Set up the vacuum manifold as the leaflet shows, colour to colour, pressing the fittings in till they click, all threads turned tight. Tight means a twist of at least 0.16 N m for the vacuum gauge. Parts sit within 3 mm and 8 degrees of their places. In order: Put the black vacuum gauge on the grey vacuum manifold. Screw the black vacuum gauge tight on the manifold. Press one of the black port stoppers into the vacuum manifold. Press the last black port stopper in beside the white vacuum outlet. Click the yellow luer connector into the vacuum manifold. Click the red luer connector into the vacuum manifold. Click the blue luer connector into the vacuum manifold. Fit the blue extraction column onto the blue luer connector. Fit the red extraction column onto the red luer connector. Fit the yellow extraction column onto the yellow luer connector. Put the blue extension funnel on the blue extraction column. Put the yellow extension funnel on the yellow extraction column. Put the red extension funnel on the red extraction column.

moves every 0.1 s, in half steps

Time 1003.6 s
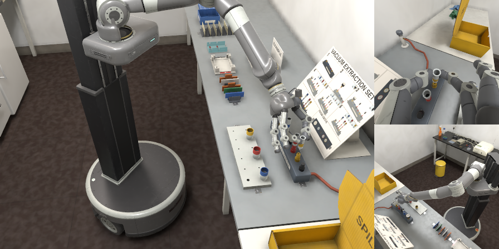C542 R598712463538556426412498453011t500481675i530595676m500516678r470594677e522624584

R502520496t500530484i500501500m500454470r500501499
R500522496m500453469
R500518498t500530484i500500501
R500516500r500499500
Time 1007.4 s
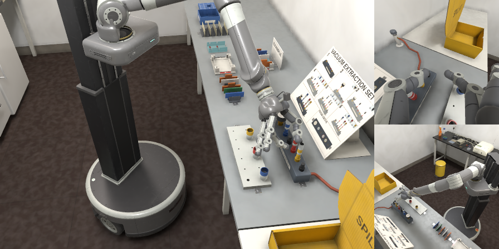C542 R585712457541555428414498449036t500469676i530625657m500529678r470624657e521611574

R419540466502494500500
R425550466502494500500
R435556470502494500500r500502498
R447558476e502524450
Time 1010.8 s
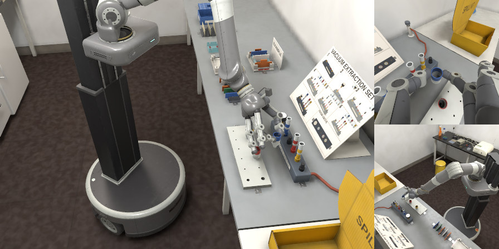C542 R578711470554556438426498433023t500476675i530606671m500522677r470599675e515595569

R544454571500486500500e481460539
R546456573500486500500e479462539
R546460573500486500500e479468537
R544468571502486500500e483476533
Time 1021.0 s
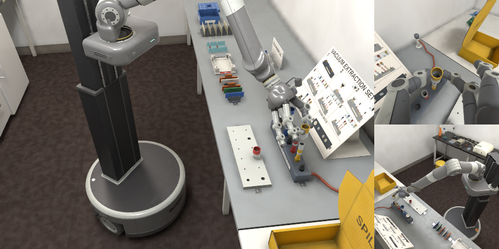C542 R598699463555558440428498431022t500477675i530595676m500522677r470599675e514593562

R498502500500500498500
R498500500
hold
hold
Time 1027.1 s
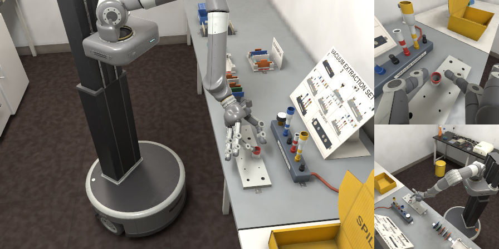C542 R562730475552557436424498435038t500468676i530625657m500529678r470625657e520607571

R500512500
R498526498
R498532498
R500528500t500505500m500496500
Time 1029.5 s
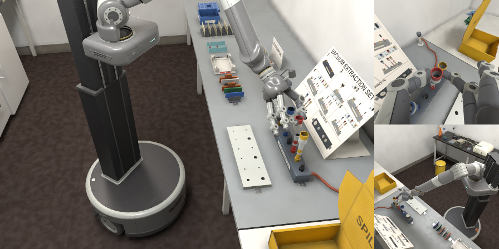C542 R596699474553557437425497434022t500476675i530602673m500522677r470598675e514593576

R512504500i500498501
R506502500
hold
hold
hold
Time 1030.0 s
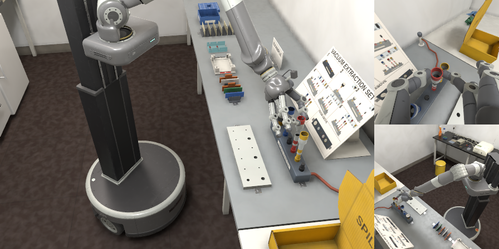C542 R597699474553556437425498434022t500476675i530601674m500522677r470598675e515595577

hold
hold
R502510500t500527488m500461480
R504520500t500532484i500499500m500454473
R502524500t500533484m500453473
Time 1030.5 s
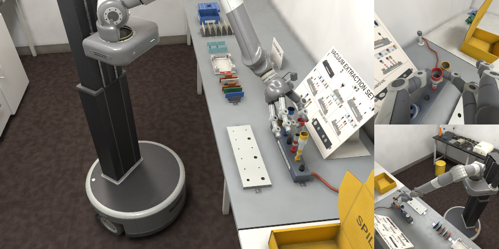C542 R598702474553556437425498434021t500477675i530600674m500521677r470598675e516597576

R502518502i500498500
R500514502i500497501m500453472
R500514500i500496502r500499500e506516502
R498514500e504512504
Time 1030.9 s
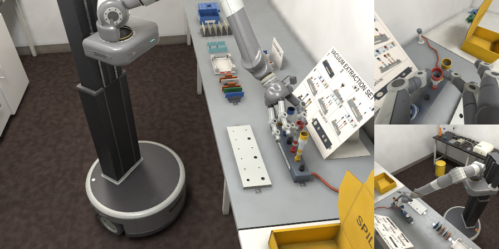C542 R598706475553556437425498434021t500477675i530597676m500521677r470597676e517600577

R498512500e504510502
R498512500r500498501
R498514500
R498516500
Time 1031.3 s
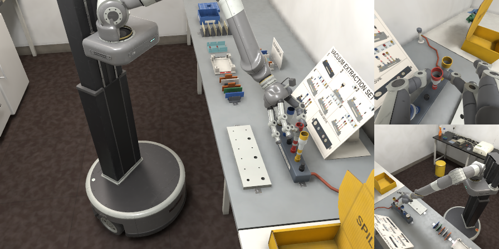C542 R598708475554556437425498434021t500477675i530595676m500521677r470595676e518602577

R498520502
R498526500
R498530500
R496530500
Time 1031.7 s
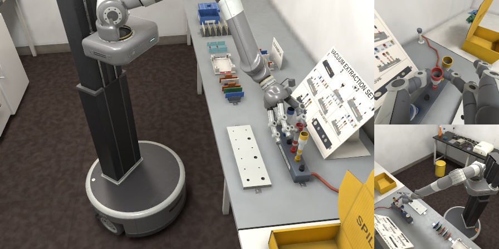C542 R598708475554555437425498434021t500477675i530595676m500521677r470595677e518603577

hold
hold
R498516500
R498506500
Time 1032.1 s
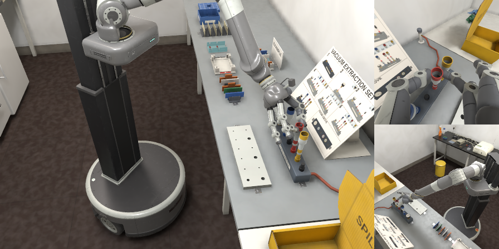C542 R598708475554556437425498434021t500477675i530595676m500521677r470595677e518603577

R498500500
R498496500
hold
R500496498
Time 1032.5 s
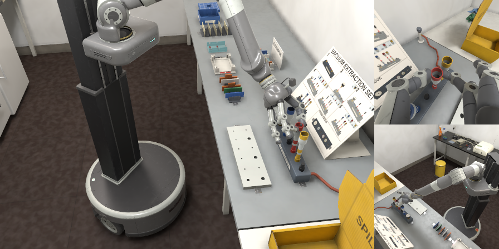C542 R598708475553556437425498434021t500477675i530595676m500521677r470595677e517602577

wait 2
R500498500t500525489m500463482
R500500500t500509497m500486496
Rt500499500m500501500
Rt500498500m500502500
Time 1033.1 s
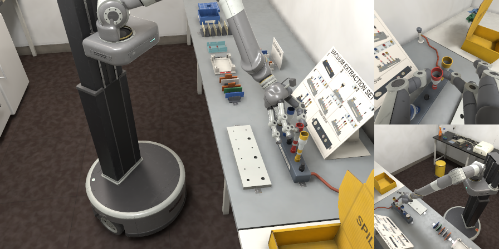C542 R598707474553556437425498434023t500476675i530595676m500523678r470595677e518602577

Rt500497500m500502500
Rt500496500m500503500
R498492500t500494500i500514492m500505500r500515492
R496480502i500519489r500517491
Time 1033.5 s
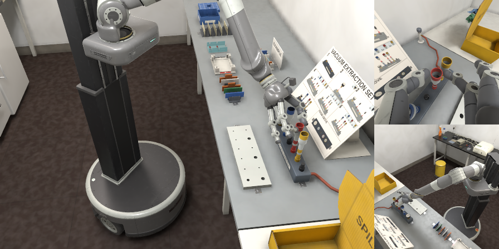C542 R597706475553556437425498434033t500471675i530601673m500527678r470601674e517601577

R492468504i500519488r500517490
R486458510i500517488r500514490
R465448519i500512491r500511492
R445446530i500509493r500511491
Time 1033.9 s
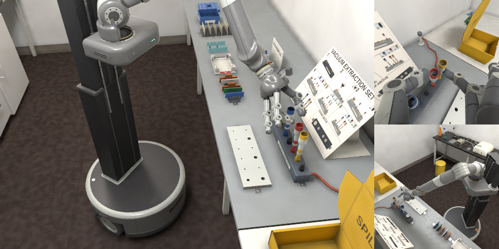C542 R592696478553556437425498434037t500468675i530621660m500529678r470619662e513592579

R429456538e459438537
R421470544i500502498e461448541
R423484544r500502498e465456537
R431492538i500501499e469466531
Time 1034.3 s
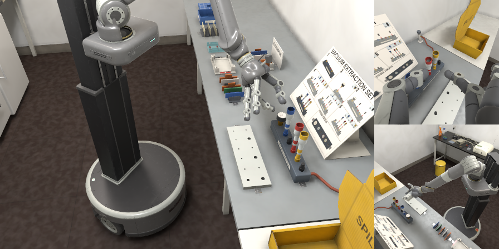C542 R575690487554556437425498434038t500468675i530624657m500529678r470624658e504579586

R449498526r500501499e479480523
R468500515
R486502506
hold
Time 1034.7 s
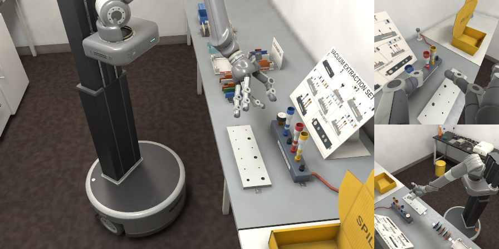C542 R569690490553556437425498434038t500468675i530625657m500529678r470624657e501576590

R500500500
hold
hold
hold
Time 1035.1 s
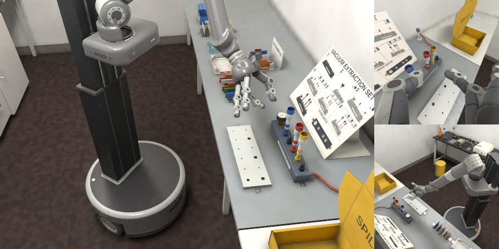C542 R569690490553556437425498434038t500468675i530625657m500529678r470624657e501576590

hold
hold
hold
hold
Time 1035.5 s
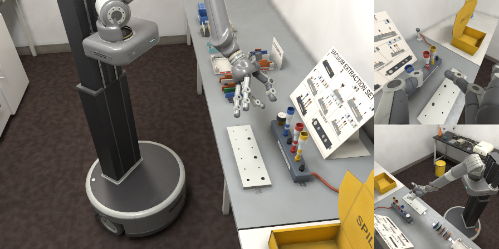C542 R569690490553556437425498434038t500468675i530625657m500529678r470624657e501576590

done
